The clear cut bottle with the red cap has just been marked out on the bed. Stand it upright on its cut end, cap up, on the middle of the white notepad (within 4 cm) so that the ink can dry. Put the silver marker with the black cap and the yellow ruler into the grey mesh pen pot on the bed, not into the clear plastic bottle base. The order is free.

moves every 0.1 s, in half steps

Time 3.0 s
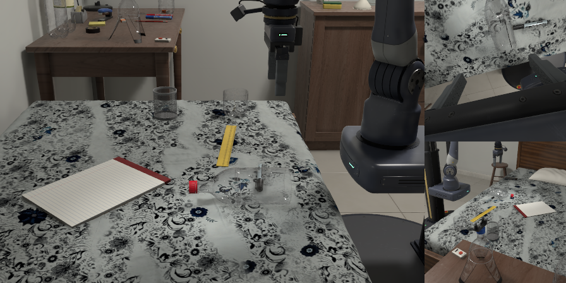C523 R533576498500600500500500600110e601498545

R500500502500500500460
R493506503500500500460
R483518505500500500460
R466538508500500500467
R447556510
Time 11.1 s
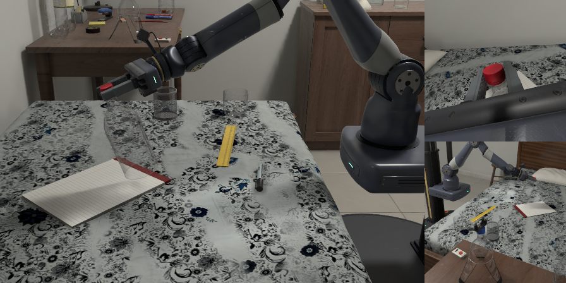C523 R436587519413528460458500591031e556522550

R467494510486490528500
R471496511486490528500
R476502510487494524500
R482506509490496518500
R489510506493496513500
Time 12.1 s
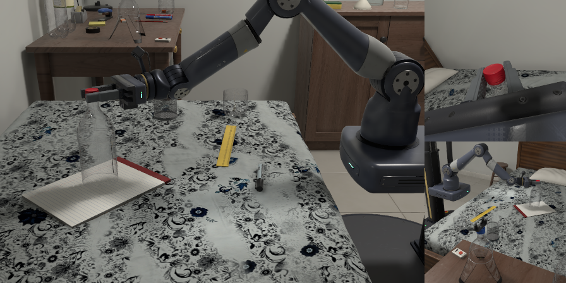C523 R427589522413500451451500587031e544536554

R502506500
R502508500
R502508500
R502510500
R500510500
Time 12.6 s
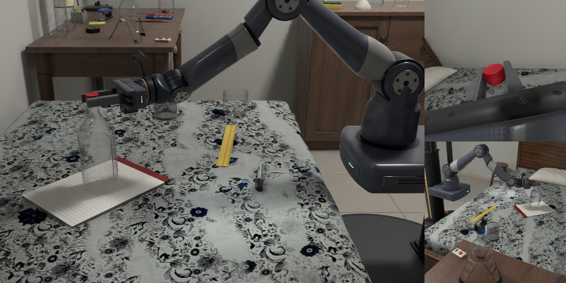C523 R427592522413500451451500587031e543537554

R500508500
R502508500
R502508502
R502498500
R502498502500500500500
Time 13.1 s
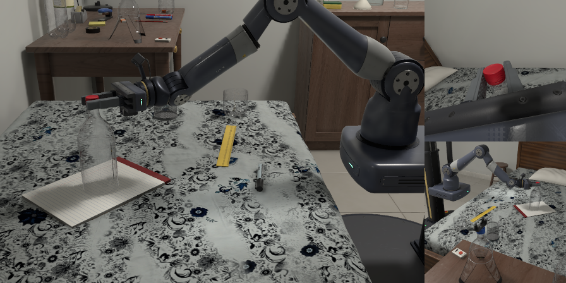C523 R427593522413500451451500587031e543538553

hold
hold
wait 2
R502498500500500500517
hold
hold
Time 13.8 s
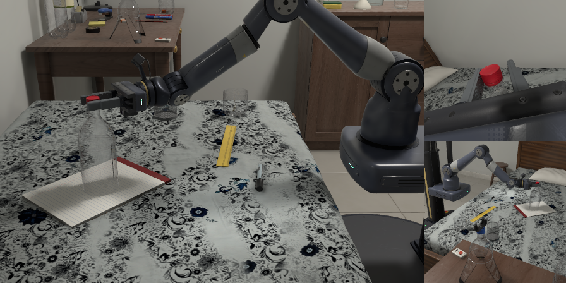C523 R427593522413500451451500587046e543538554

hold
hold
hold
R517494509500500500512
R535490519500498500500
R560494528503494494500
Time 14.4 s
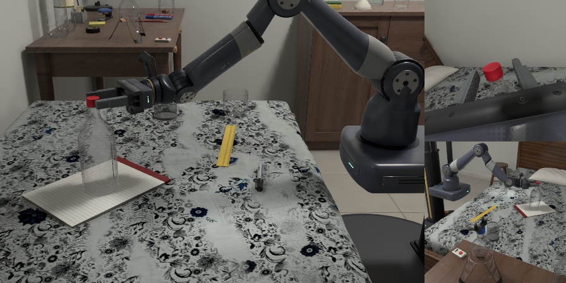C523 R432592524414501450450500586060e545535555

R579504532509490487500
R588514529514484482500
R586522527514480478500
R585528525517478477500
R584532520519476477490
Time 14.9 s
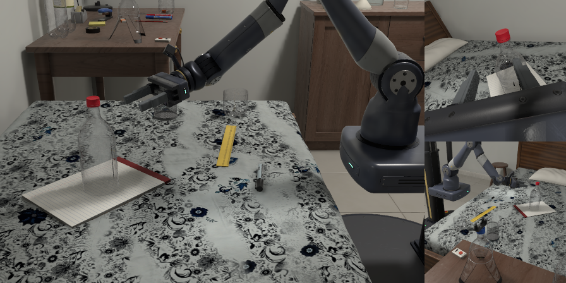C523 R455597531425523438436500577060e555522562

R584534520521476478500
R585536523521476478500
R587536523522478480500
R589536525524478480500
R589536525524476480500
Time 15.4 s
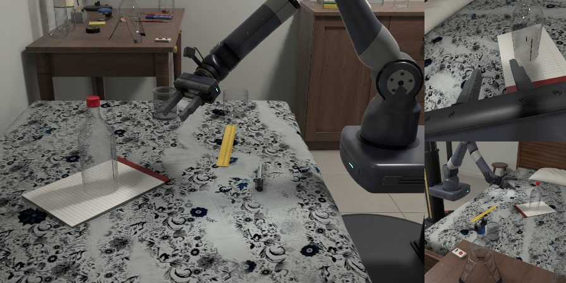C523 R479607538446549432421500562050e564515567

R589536525524476482500
R585536525525478485500
R587536525525478485500
R588536527527478485500
R584534529527478485500
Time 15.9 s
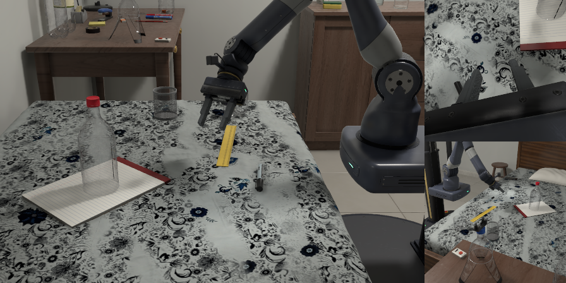C523 R503617544469571437410499544050e572510569

R584534529527476487500
R582534528527478489500
R580532528529478489500
R575532525530478492500
R567536521528478493500
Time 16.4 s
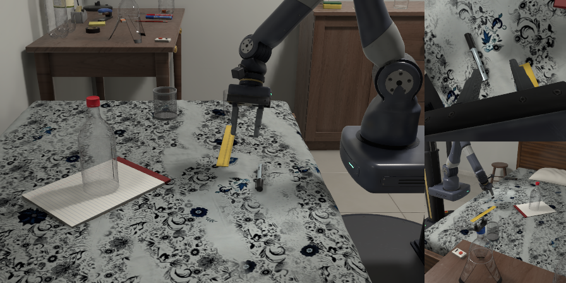C523 R524626551488588454403499524050e579506568

R560536518525480495500
R549538512521486496500
R536536505515490497500
R520530500509494498500
R509522498504496499500
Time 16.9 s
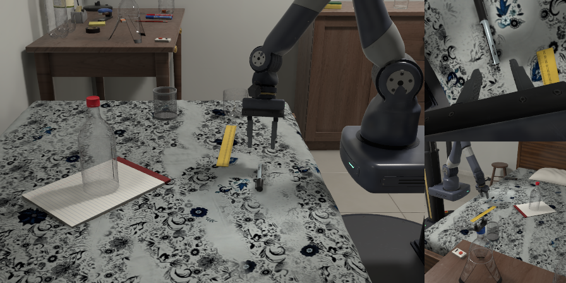C523 R534636553495594466401500513050e578506566

R502512498
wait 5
R500500500
hold
hold
hold
R499508496500500500486
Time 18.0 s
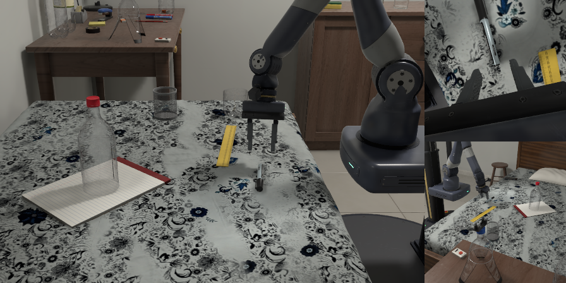C523 R534637553495594466401500513050e576507566

R500520492
R498534489
R499542485500498500500
R499540485
R498532487
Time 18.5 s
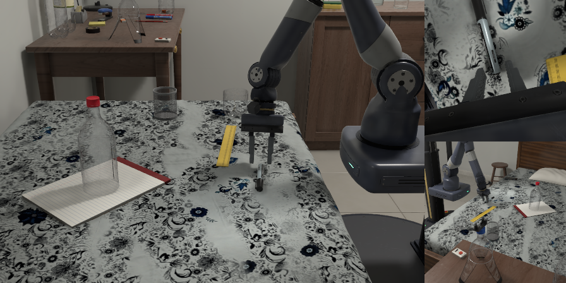C523 R534646550496594466401500511036e568512565

R498522491
R499514496
hold
hold
R502502498500500500491
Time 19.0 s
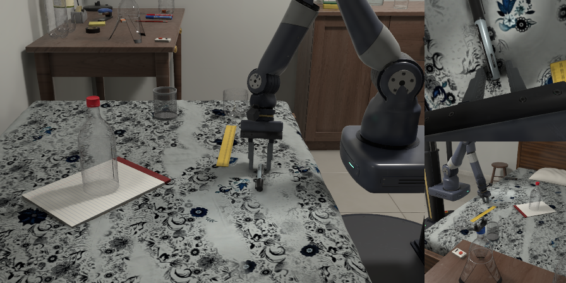C523 R533649549496594466401500512035e565514564

R502500498500500500474
hold
hold
R500500500
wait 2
R499484504500500500490
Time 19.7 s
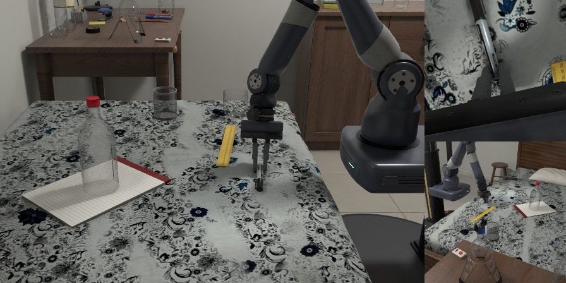C523 R534649548496594466401500512015e565514564

R494466511
R482448529506498501500
R470438549513494498500
R460440568521490498500
R454450579525486499500
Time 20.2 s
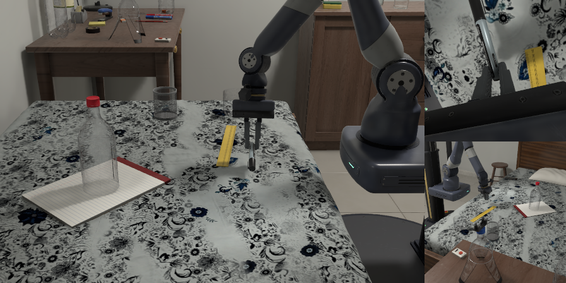C523 R527635559498597475400500507015e574508565

R449458584527486499500
R447462585527488499500
R447464585526486501500
R444466587526486503500
R444466589526488503500
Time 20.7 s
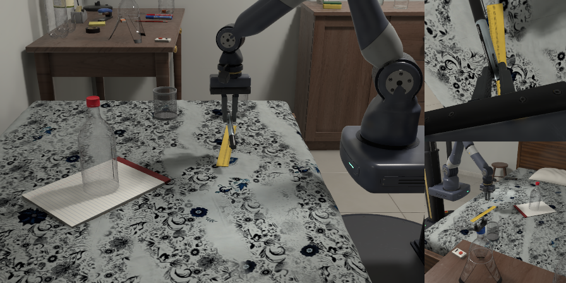C523 R512625583500600499400500494015e573509569

R447466585526488503500
R445466585526486503500
R445464585524486505500
R445464585524488505500
R444464587526488505500
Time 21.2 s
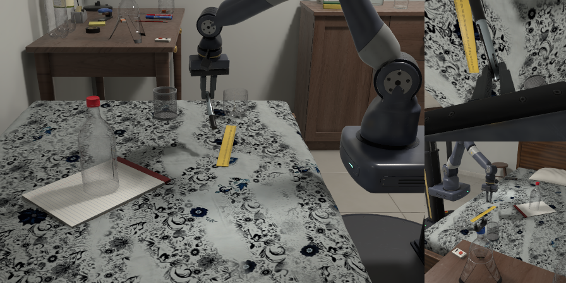C523 R497615607496597522402500481015e568513573

R445466585525488507500
R445464585525488507500
R443462585523488509500
R443462583523486509500
R442462587525486509500
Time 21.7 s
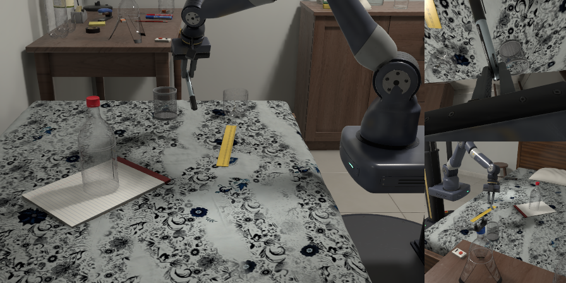C523 R481605631486590542405500470015e562519579

R443464585525486509500
R443462585526486511500
R443462585526486513500
R444464581526486513500
R446468577526486513500
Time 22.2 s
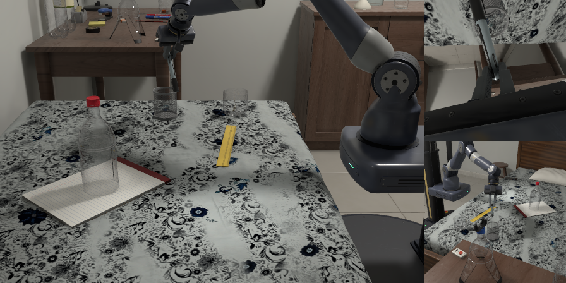C523 R465595654472575559409500458015e556528586

R455476563522488510500
R466484548517490509500
R478494530509492508500
R489502514505496505500
R497502504
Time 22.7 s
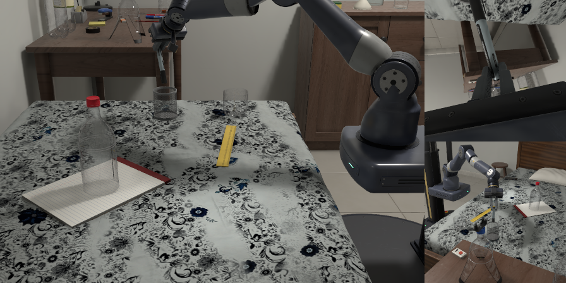C523 R457592666462565566413500450015e553534591

R500500500
hold
hold
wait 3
R504498499
hold
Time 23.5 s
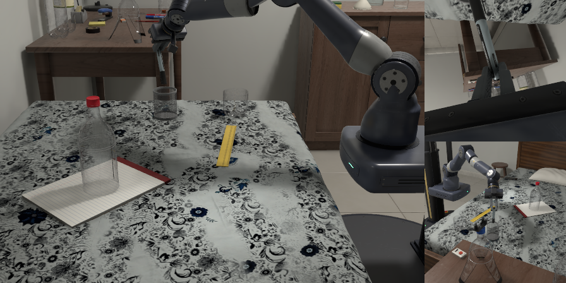C523 R457593666462564566413499450015e553534591

R502496498
hold
hold
R501512496
R502528492502500498500
R504552489
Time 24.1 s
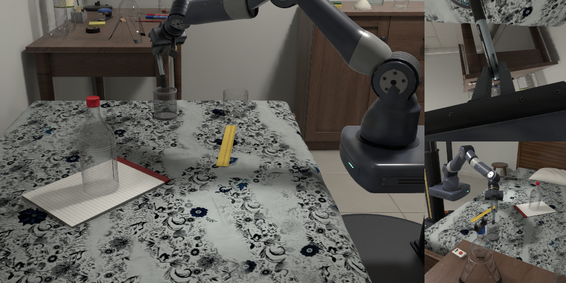C523 R457597665462564567413500450015e552535590

R509570485
R509578485
R509570487
R508562489
R508546491
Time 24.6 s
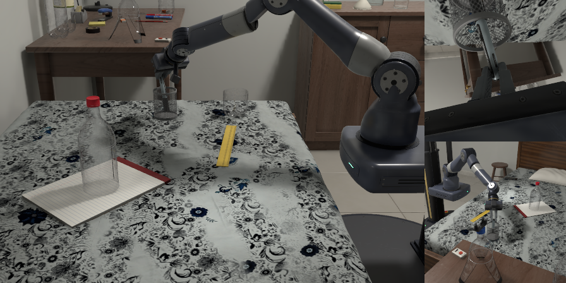C523 R459616662462564567413501450015e549539590

R505530493
R505520495
hold
R502500500
hold
hold
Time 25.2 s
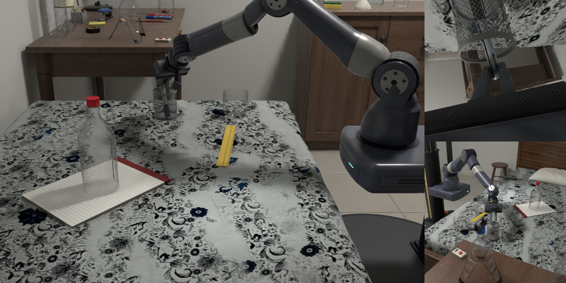C523 R459620661462564567413501450015e548541590

R502496500500500500515
hold
hold
hold
hold
hold
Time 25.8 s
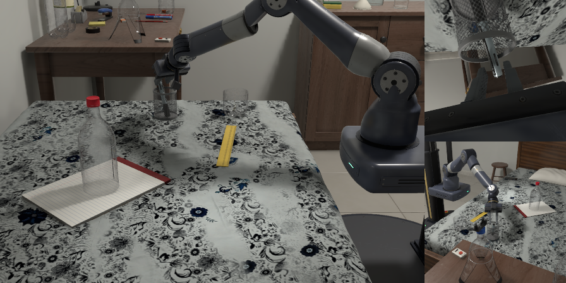C523 R459620661462564567413501450030e548541590

R508486489500500500506
R517476475498500500500
R533470454493504497500
R547474438487510493528
R557486429482516490500
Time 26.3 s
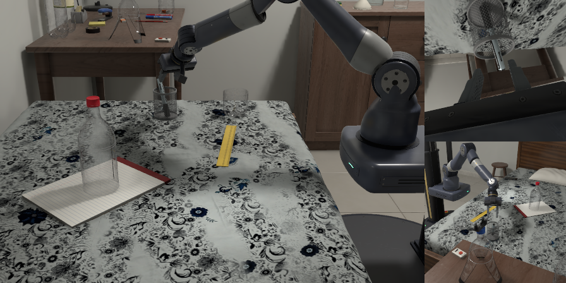C523 R467614650468570564411500455049e553531585

R560504430476520489500
R561514428474522489500
R563520427472522488500
R564522425471522490500
R564520425471522492500
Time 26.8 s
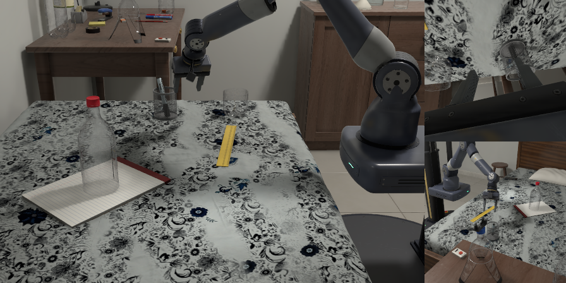C523 R484619630486586549403499474064e558523579

R564520423469522492500
R562522424471520492500
R562522422471522494500
R560518424470522496500
R560520424470522498500
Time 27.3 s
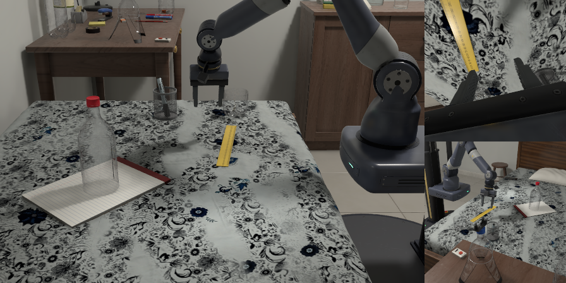C523 R500624609498597525400499494064e565516574

R557520428470520498500
R549522434471520501500
R541526445473518501500
R533532456478514500500
R525534468485510501500
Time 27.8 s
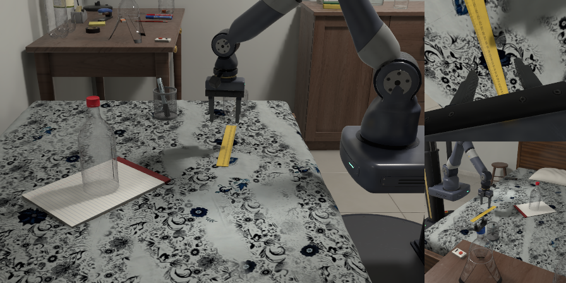C523 R512632593500600502401500511064e569513574

R516530483492506500500
R507520493
R502510498
R500502500
hold
hold
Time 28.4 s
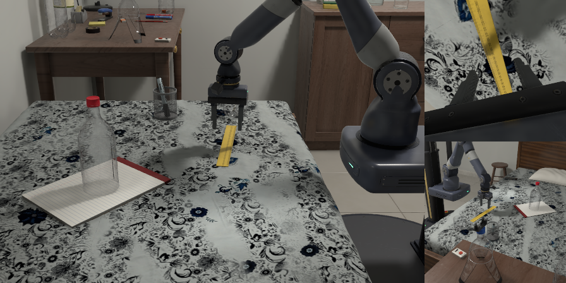C523 R513636591500600500401500512064e567514574

hold
hold
hold
R500500502
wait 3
R502510500500500500488
R502522500
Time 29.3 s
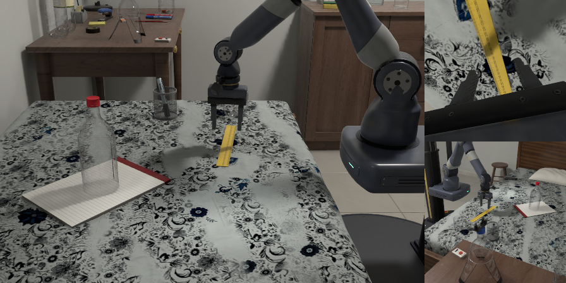C523 R513637592500600500401500512061e566515575

R502536500
R502544502
R502542502
R500534502
R500524500
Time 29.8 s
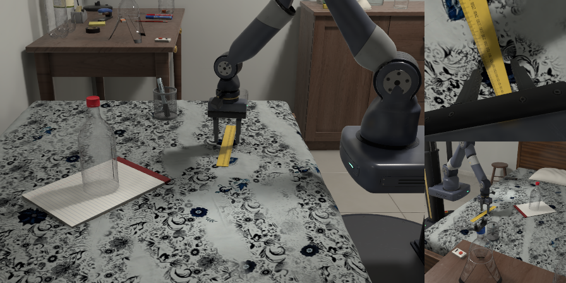C523 R513648592500600500401500512052e560521577

R502514500
R502506500
hold
hold
R502500500500502500492
R502500500500502500476
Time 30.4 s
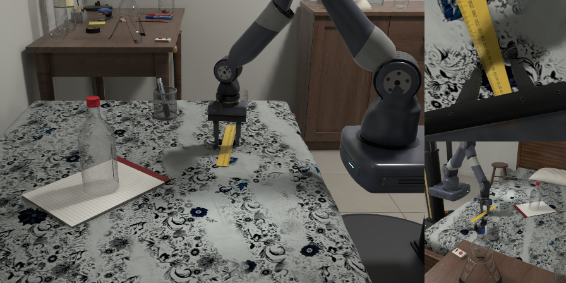C523 R513650592500600500401500513047e559522577

R500498500
hold
hold
hold
hold
R500482502500500500490
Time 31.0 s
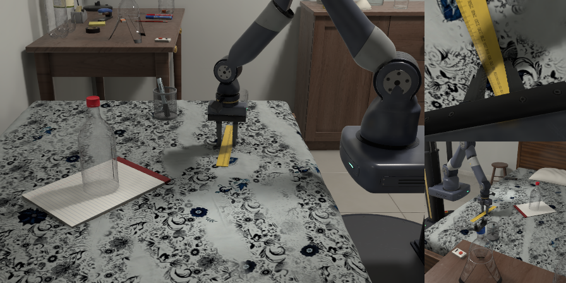C523 R513649592500600500401500513033e559522577

R497460506498500502500
R489432512491504502500
R482414521485508501500
R472410529479514504500
R467414532472518507500
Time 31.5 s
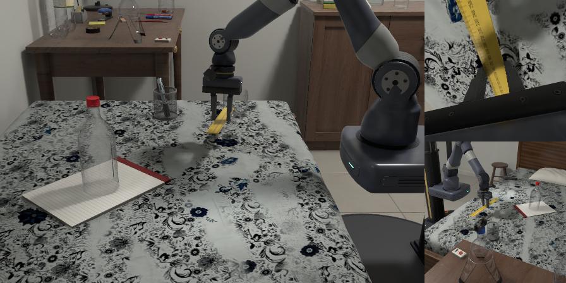C523 R508629597496599487402499522033e567515579

R465420534468518508500
R463424535468518508500
R460428539467518510500
R459430541469520510500
R459432543469520512500
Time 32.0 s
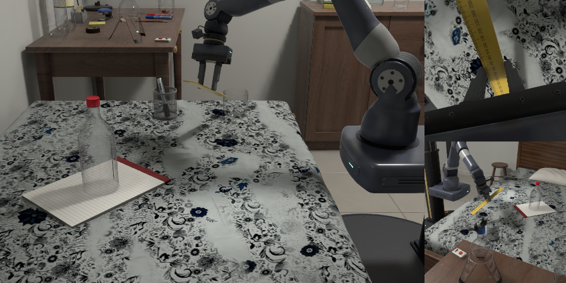C523 R498610607485591462407500537033e570517589

R457434543471520515500
R457440543471520515500
R455440544470520517500
R457446545472518517500
R457450545472520519500
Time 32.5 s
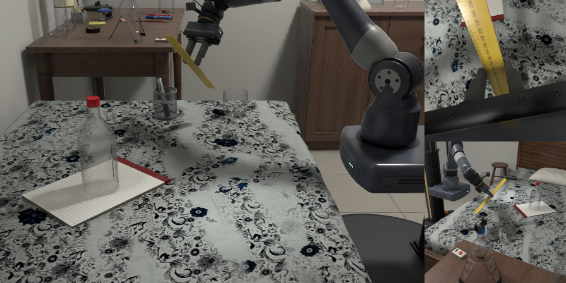C523 R485592621462572442417500555033e569525600

R454454546474520519500
R454454548474520519500
R457460545475520522500
R456464547475520524500
R456468547475520524500
